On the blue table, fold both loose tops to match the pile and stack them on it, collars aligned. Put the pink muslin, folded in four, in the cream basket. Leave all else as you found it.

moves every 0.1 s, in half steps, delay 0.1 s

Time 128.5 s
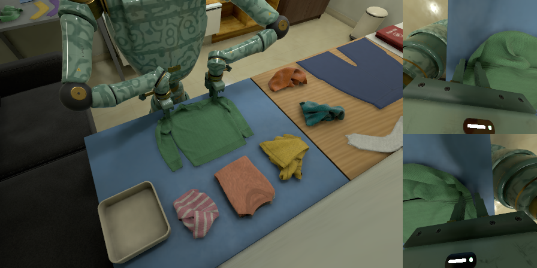C556 R459684402500600500454500589023e405610358 L517684431500600500546500411023e579608459

R497488505 L499488506
R497482505 L500484504
R498474503 L498476503
R498466503500500500504 L498468503500500500504
R498460503 L498460503
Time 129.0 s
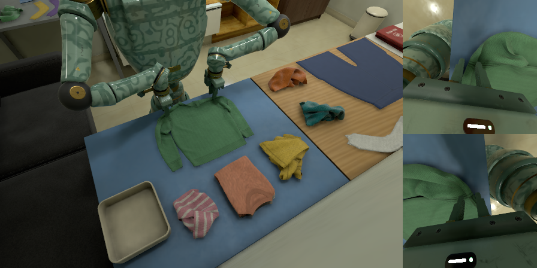C556 R459680404500600499454501589030e406608357 L516680432500600500546500411030e581606459

R498458503 L499458502
R499472502 L499472502
hold
hold
hold
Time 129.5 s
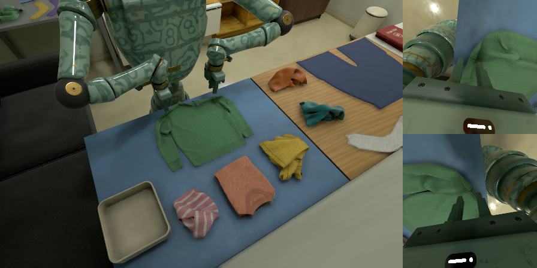C556 R459673404500600500454500589030e407604355 L516673432500600500546500411030e582603458

hold
hold
R502500501 L500500500
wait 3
R503490499500502500500 L501492498501498498500
R505480498500504500504 L505482496501492498504
R512462495500508500500 L509462489500484500500
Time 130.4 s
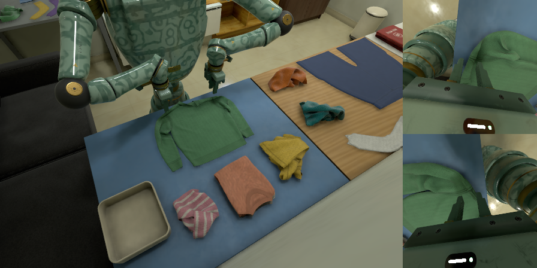C556 R459672404500600500455500589030e408603354 L516672432500600500547500412031e582602458

R519446495500512500504 L513446484500476500504
R524434493500516500500 L518436480503470499500
R526434494500518500500 L520436477503468499503
R526444494502518501500 L520444472500466500500
R524458497502516501500 L520458472500466500500
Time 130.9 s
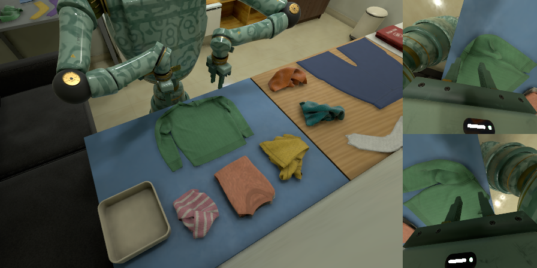C556 R465657402500600500467500594038e415591350 L521657426500600500567500426041e585591456

R523466499500512500500 L521466470500464500500
R523470499500510500503 L522472469501464498500
R524474497500510500500 L523476467501466498500
R525476500500510500500 L524476465500466500503
R524478502500510500500 L522476464500464500500
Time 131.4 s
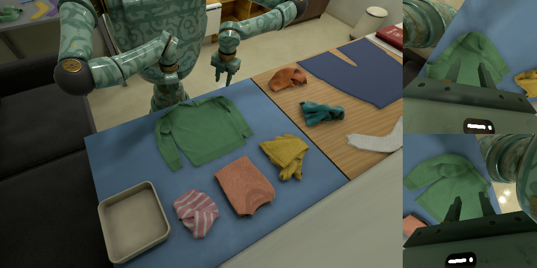C556 R471649401500600500477500597041e422584350 L526649418500600501587500451041e587584455

R525478500501510498500 L522478464500464500504
R522480501501510498500e517490503 L523480462500464500500
R522480501500510500500e520492504 L522482460500464500500
R523482504500510500500e521484503 L522484460500466500500
R525484505500510500500e523484504 L522484460500466500500
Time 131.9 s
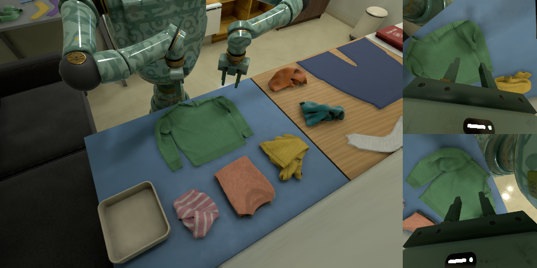C556 R478643401500600500486500599041e427580351 L533644408500600501599501483045e587579454

R525486505500510500500 L523484458500466500500
R522486505500510500500 L522486455498466499503
R522488505500510500500 L522488455498464499500
R523490508500510500500 L522490455500464500500
R523492508500510500500 L525492455500466500500
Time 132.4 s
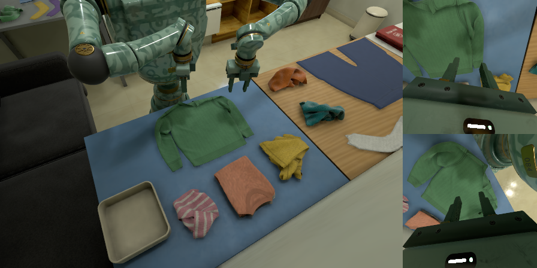C556 R484640403499600500496500600041e434576352 L539640397499600500599501515048e586576449

R522494510501510498500 L526494453500466500500
R519496511501508498500 L522496455498470499500
R516498509498508499500 L520498461499474497503
R510498506 L514498471498480499500
R507498504500504500500 L507498483500488500500
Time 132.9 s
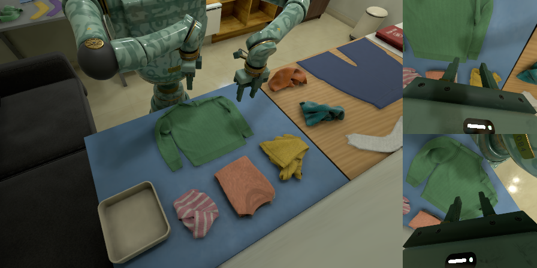C556 R489639405500600500504500600041e439574354 L545639385500600501591500542048e584574444

L502498492500494500500
hold
R499500502
hold
hold
L499500502
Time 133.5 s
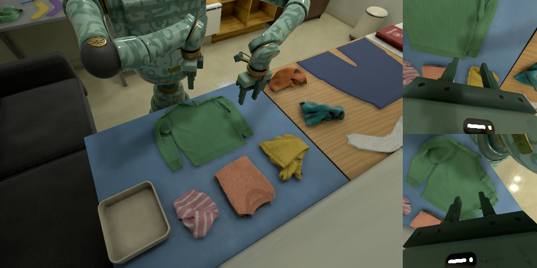C556 R490639405500600500505500600041e439574355 L546639384499600500589500546051e583574444

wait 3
R502508505502500501497 L497508496
R506518510503500502491 L495520493500500500495
R510536519507500504500 L493538484
R515552527513500505482e514562517 L489554478498500499491
R520566534517500507500 L485566473
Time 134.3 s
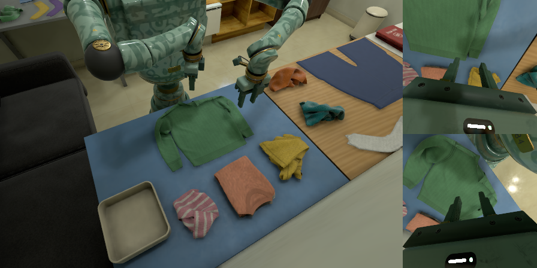C556 R492645408497600504505496600041e441582357 L545645381500600501589500546042e581579440

R519570536517500507474 L484572471498500499496
R517570535517500507500 L485572473
R515566531518500508493 L488568477498500499495
R511562529518500508500 L490566481
R508556523517500507495 L493560484
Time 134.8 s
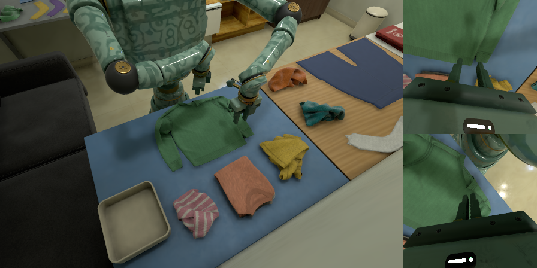C556 R496663417489597520506480598005e445599364 L541664374500600500589500546033e574590434

R504554518515500506500 L494556490
R499552513513500505500 L497552496
R498548508507500504500 L498548499
R497544505 L498544499497500501497
R498536503 L498536499
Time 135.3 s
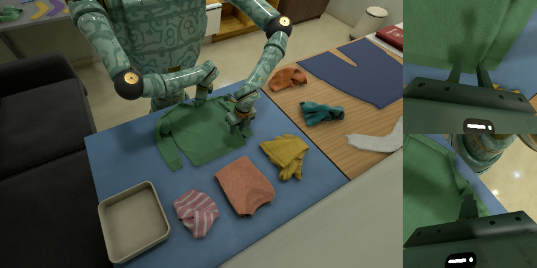C556 R497677421484594531507470595000e444609369 L541678372500600500589500546031e570598433

R498530503 L499528502
R499520502 L499518502500500500500
R499510502 L500512500
R500504500
hold
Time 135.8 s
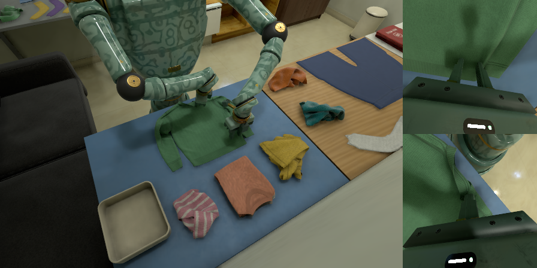C556 R497683421484594530507470595000e444612371 L541685373500600500589500546030e568601433

hold
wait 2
L500500500
R499500502 L500502500
L499502502
L499502502
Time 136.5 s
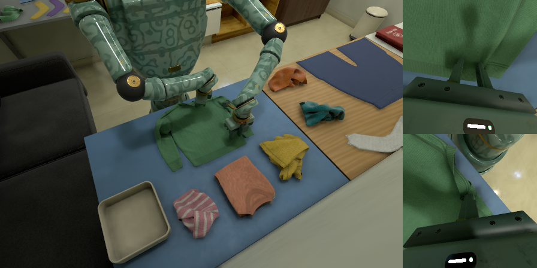C556 R497683421484594530507470595000e444612371 L541685372500600500589500546030e568601433

hold
R499500502 L500502500
L500502500
R498502503
R494502510 L499502502
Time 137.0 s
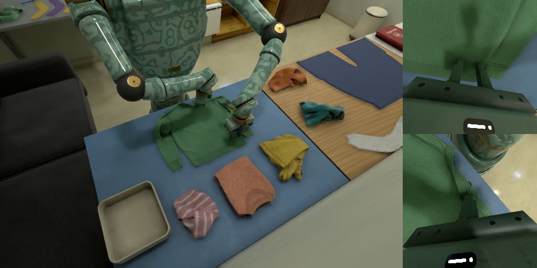C556 R496683422484594530507470595000e444612371 L541686372500600500589500546030e568602433

R491500516
R491498516 L499502502
R491498516 L500502500
R491500516 L500504500
R491498516
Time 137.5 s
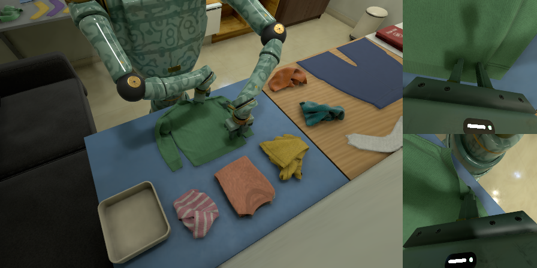C556 R494683426485594530507470595000e443613371 L541686373500600500589500546030e568602432

R491498516
R491498516
R493496517
R494496515
R492498514
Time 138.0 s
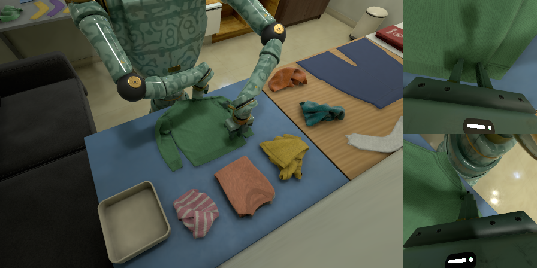C556 R492682430485594530507470595000e444613372 L541686373500600500589500546030e568602432

R491500516
R490500517
R490502517 L499500502
R491500516
R494498510 L500502500
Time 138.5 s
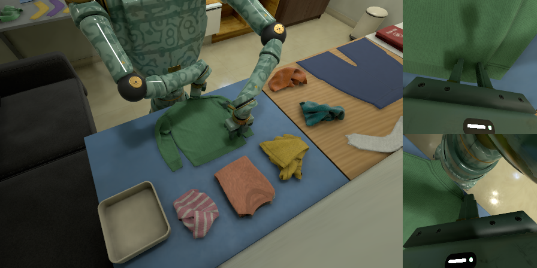C556 R490683434484594530507470595000e444614372 L541686373500600500589500546030e568602433

R497498505
hold
hold
hold
R504492497498500499510 L501496503
R507482495495502497512 L505488503
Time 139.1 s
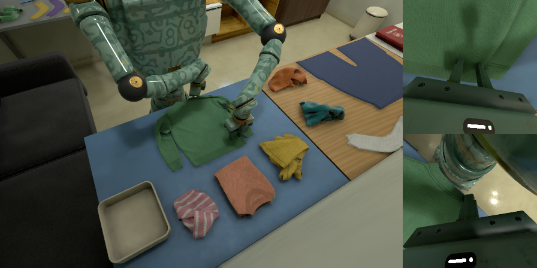C556 R490682435484594530507470595000e444614372 L541686373500600500589500546030e568602433

R516466493491502495500 L510478506
R524456490487504495509 L516468509500500500503
R532460488483506493500 L522470510
R540472486482506488504 L524478511
R549488486484508484500 L524488511
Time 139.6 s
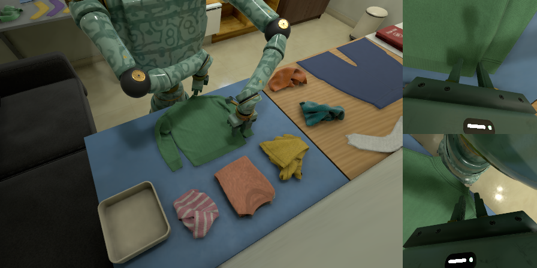C556 R496674432491598520509481598025e450605371 L545680374500600499589500546033e572598436

R554498489486510481504 L524494511
R560504490485510478500 L525498509
R564506492485510478503 L526498510
R569510495485510478500 L527498508
R574516498485510478503 L526498507
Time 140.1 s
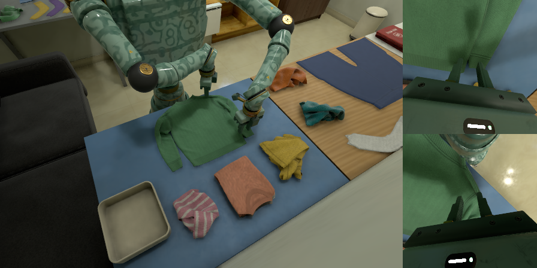C556 R511674429510599506516492598032e456605376 L551679377500600500589500546033e576597440

R572520499486508481500 L524498506
R564520499489508483500 L519500506
R548516499492506486500 L514500503
R530512500494504490500 L510500503
R513506501
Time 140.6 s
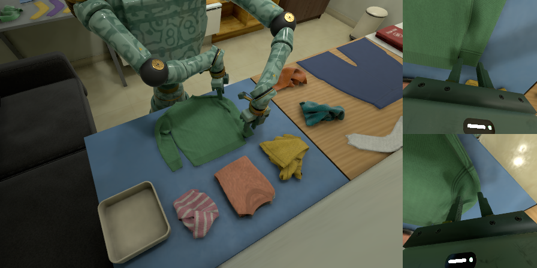C556 R528679429524597495522500598035e461608385 L557679378500600500589500546033e577597442

hold
hold
hold
R498502503 L499502502
R497506505 L501506503
R496510507 L503512502
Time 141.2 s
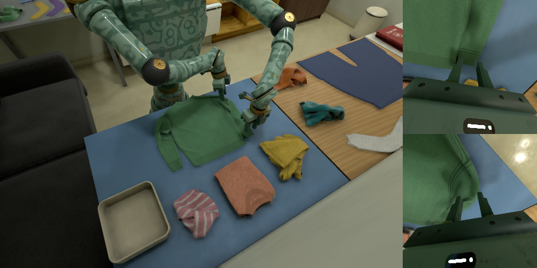C556 R529679429525597494522500597035e462609386 L557679379500600500589500546033e577597442

R495514509 L503516502
R495516509e492520510 L503518502
R493514508e490524510 L503516502
R493512508e490524510 L503514504
R496508507e491518509 L501510503
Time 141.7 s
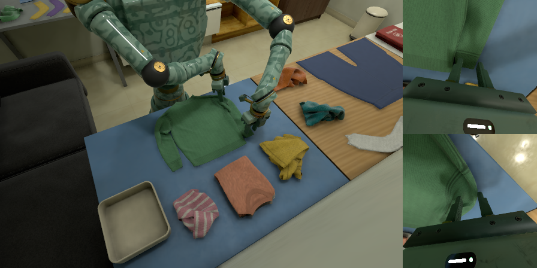C556 R527683431525597494522500597035e460613388 L558684379500600500589500546033e576599442

Re495510504
L500500500
hold
hold
R500500500 L500500500
R500502500 L500502500
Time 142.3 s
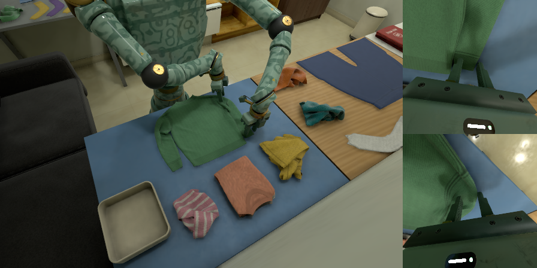C556 R527684431525597494522500597035e459615389 L558685379500600500589500546033e576600442

R500504500 L500504500
R500504500 L499506502
R500504500 L499506502
R502504501 L500504500
R502504501500500500494 L500504500500500500494
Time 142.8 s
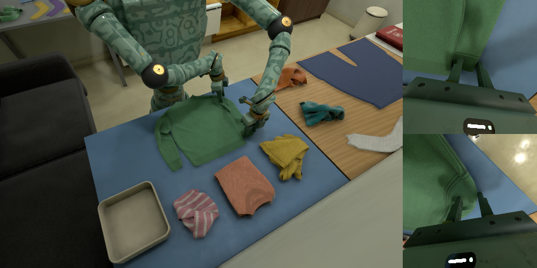C556 R527685431525597494522500597035e459615389 L559686379500600500589500546033e576601442

R500504500 L500506500
R500504500 L500506500
hold
R500504500502500501495 L499506502500500500496
hold
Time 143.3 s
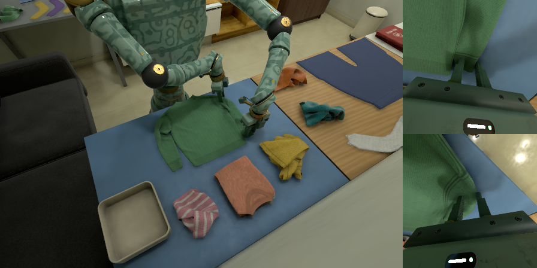C556 R528686431525597494522500597024e459615390 L558686379500600499589501546023e576601442

hold
hold
R500504500500500500495 L502506501501500498495
hold
L503504504
hold
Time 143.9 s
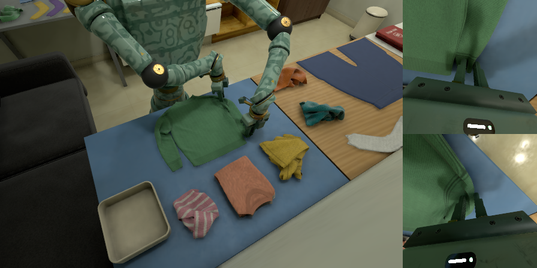C556 R528686431525597494522500597020e459615390 L558686379500600499589501546018e576601442

R500504500500500500494 L503506502501500498495
hold
hold
hold
R500504500502500501495 L501506503500500500496
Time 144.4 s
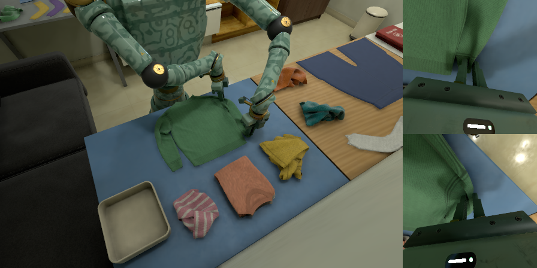C556 R528686431525597494522500597014e459615390 L558686379500600499589500546013e576601442

hold
hold
L503504504
R500504500500500500497 L503504504503500499497
L502506501
R500504500500500500503 L502506501501500498503
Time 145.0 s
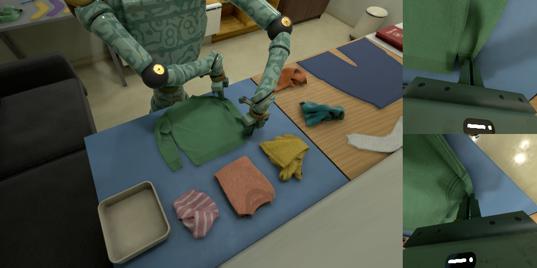C556 R528686431525597494522500597004e459615390 L558686379500600499589501546004e576601442

hold
R500506500500500500495 L501506503500500500495
hold
R500504500
hold
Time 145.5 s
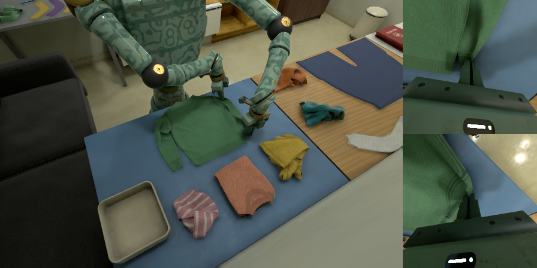C556 R528686431525597494522500597003e459615390 L558686379500600499589501546004e576601442

hold
hold
L502504501
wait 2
R500500500 L502500501
R497494501501504503500 L500492500
R496484500503508504500 L497480498499500497500
R494474499503510504500 L493468496
R491468495502514505500 L490460494498500499500
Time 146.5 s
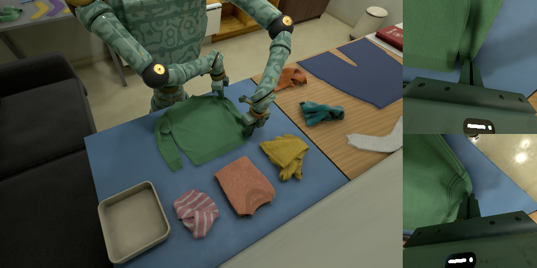C556 R527683431523597494527499596003e460614389 L558682379501600499589500546004e577599442

R487466495502516505500 L486458492498500499500
R484466496503518506500 L483458490497500498500
R482466492506520506500 L479460488
R476468489507522504500 L474460485497500498500
R474470485507522504500 L469464483
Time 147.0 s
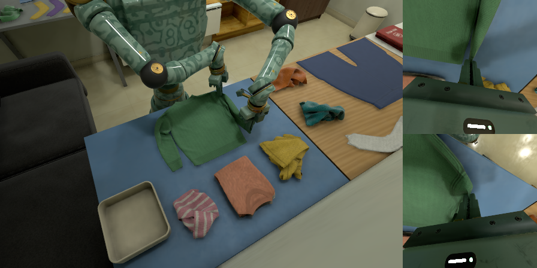C556 R523674429517598495543497590003e459611384 L553672376502600496589500546004e578594441

R471476486509522505500 L467470482497500496500
R469480485511522504500 L464476482498500495500
R469484485513520501500 L462482481499500493500
R468488484514520499500 L461486480499500493500
R468490484514520499500 L459488479500500491500
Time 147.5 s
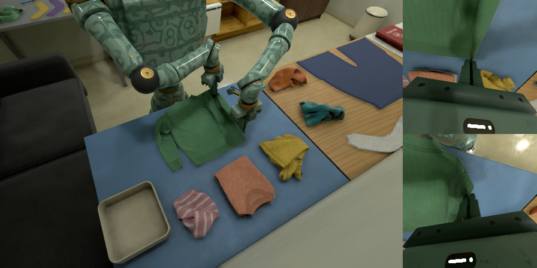C556 R515669425515599502560489579003e452610376 L543666370507600495589496546004e573591433

R468492484513520498500 L459490479501500489500
R468496484514520496500 L459494479501500489500
R468502484514518496500 L461500480501498489500
R468506484515516494500 L461506480501498489500
R469510483515516494500 L462512479502498488500
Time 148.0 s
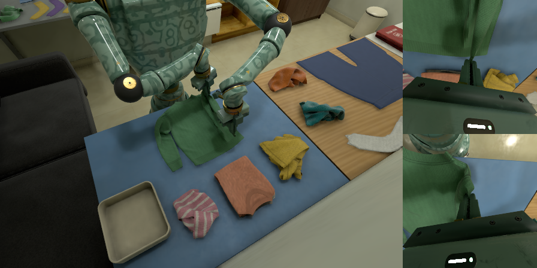C556 R506668420520597512572477566003e439613368 L533665365517599496587487547004e563590423

R469512485515516494500 L463516480502498488500
R471514486515518494500 L462518481501500487500
R473516487511516492500 L466520483501500487500
R475518488509512489500 L466524483501498489500
R475522488507510488500 L468528484501498489500
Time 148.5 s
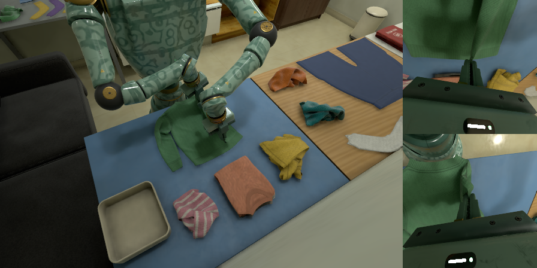C556 R499672417529594519578466552003e423618366 L523670359528596499585476548004e549593414

R476526489509510489500 L469530485500498488500
R478528490510510487500 L474532485500498488500
R480528491508510486500 L476534486501500489500
R483528490504508489500 L477532487502500492500
R486526492505506491500 L482528492
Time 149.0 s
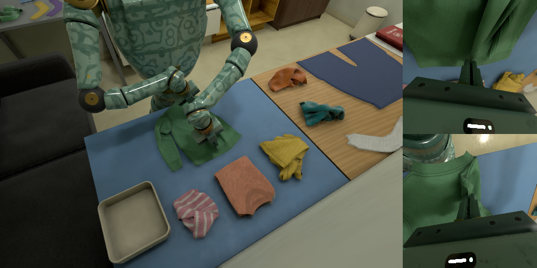C556 R493679414541589522578454543003e407624368 L516679356537593501581468548004e533600410

R491520495504504493500 L490520494501500498500
R496512500503504495500 L493512496501500498500
R497504501 L497504498
hold
hold
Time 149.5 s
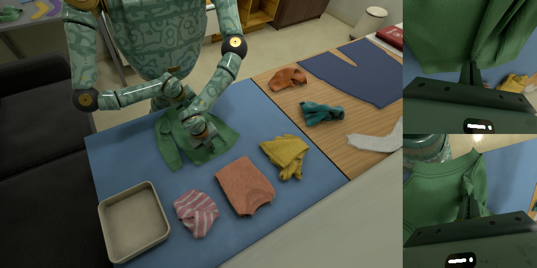C556 R492682413545586523577450540003e402626370 L514683355538593502581466548004e529602409

hold
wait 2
L497498501499500497510
L496498500499498497514
L494496499
R500500500 L495494497500500500505
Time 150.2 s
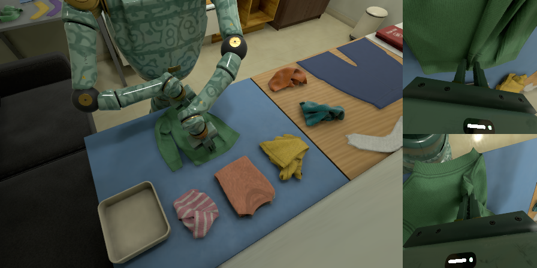C556 R492682413545586523577450540003e402626370 L514682355539592502580466549018e527602409

L495492497499500502500
L495488497
L494480499499500502500
L492472498498502503503
L490464497
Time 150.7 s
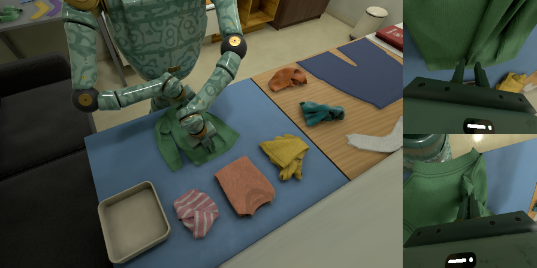C556 R492682413545586523577450540003e402626370 L512679354537593501581467549026e529599408

L490460497498500503500
L495472497
hold
hold
hold
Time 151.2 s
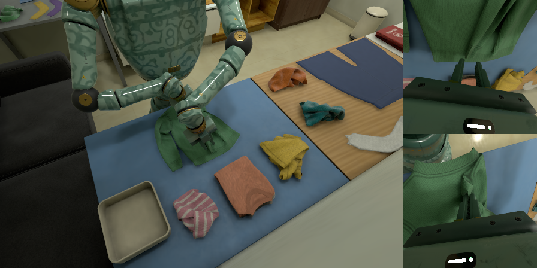C556 R492682413545586523577450540003e402626370 L511673353535594499582469549026e531596408

L504496505499498502500
L511492509500496504503
L523486517500494509500e546482507
L532482525499490513500
L540482531499486518500
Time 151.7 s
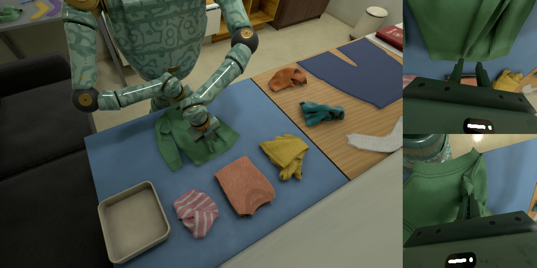C556 R492682413545586523577450540003e402626370 L515670356530595500581475553029e540594410

L545484534500486521500
L547490535500486521500
L548496533499484518503
L547504535498484515500
L547510535499484513500
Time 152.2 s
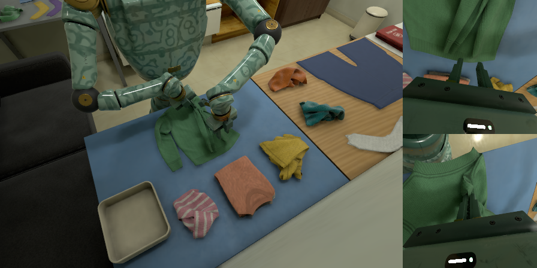C556 R492682413545586523577450540003e402626369 L527668365513599501576489564032e560592420

L548516533499484513500
L549520532498484512500
L544522529498486512500
L534524526499488511500
L526520519499490506500
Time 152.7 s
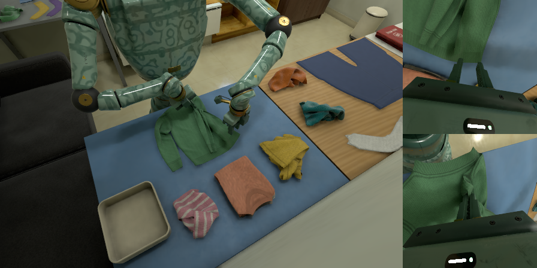C556 R492682413545586523577450540003e402626369 L539674373502600501567498574032e571596432

L517512511498494503500
L507504504
hold
hold
hold
L502506501500498500500
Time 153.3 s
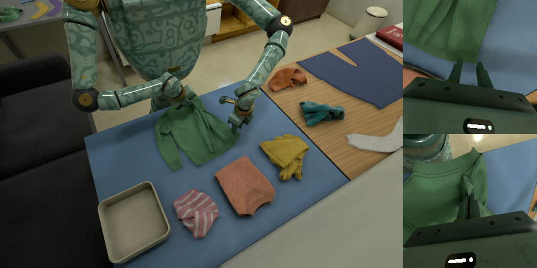C556 R492682413545586523577450540003e402626370 L541675374500600500565500576032e572597435

L502512501
L501520503502496501500
L501524503502494501500
L501526503500494500500
L502526501500494500500
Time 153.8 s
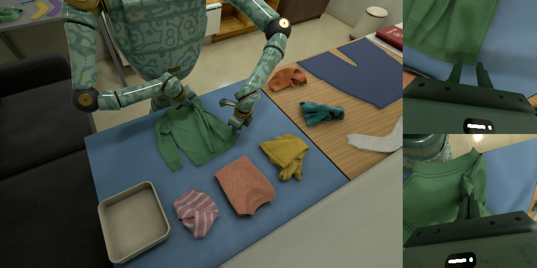C556 R492682413545586523577450540003e402626370 L541680375500600501563500578032e571600435

L502522501500494500500
L502516501
hold
hold
hold
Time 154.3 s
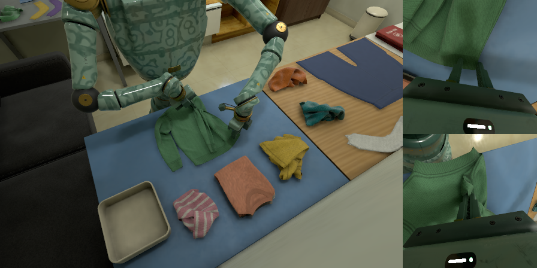C556 R492682413545586523577450540003e402626370 L542684375500600501560500580032e570602435

L500500500
L500504500
L499506502
L499504502
L500504500
L500506500
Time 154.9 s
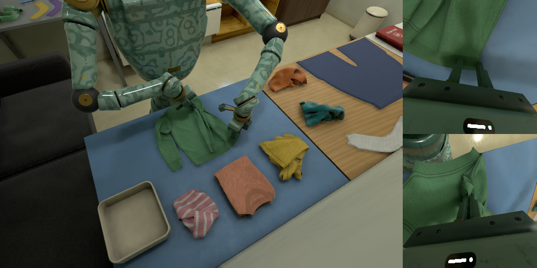C556 R492682413545586523577450540003e402626370 L542686375500600501560500580032e569602435

L500506500500498500494
L500504500
L499506502
hold
L499504502500500500495
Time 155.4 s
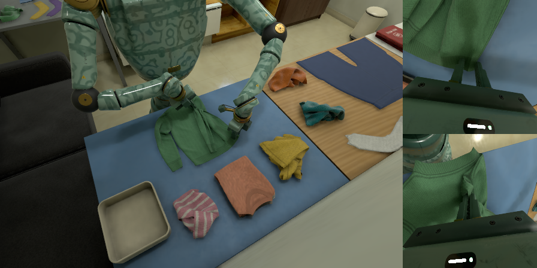C556 R492682413545586523577450540003e402626370 L542686375500600500560500580026e569603435

hold
hold
L501506503
L501506503501500498494
L501504503
hold
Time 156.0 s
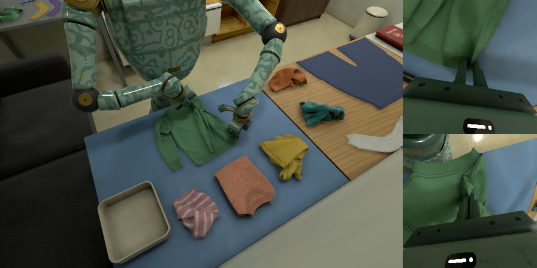C556 R492682413545586523577450540003e402626370 L542686375500600500560500580015e569603435

hold
L501506503502500501495
hold
hold
L501504503
L501504503501500498496
